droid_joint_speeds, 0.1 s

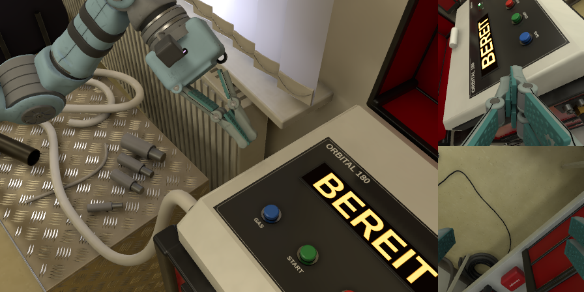R joints 70 0 46 0 -115 0, 552 -211 1127, 0 0 -100, 0 100 0, 120. L joints 60 37 77 65 -92 113, 583 324 1306, 69 -49 -54, -73 -44 -53, 0. Torso joints 486. Camera 624 -73 1781, -11 61 -78, 99 17 -1

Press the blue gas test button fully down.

[0.00, 0.00, 0.00, 0.00, 0.00, 0.00, 0.00, 0.35, -0.88, 0.26, -1.41, -0.40, 0.83, 1.00, 0.000]
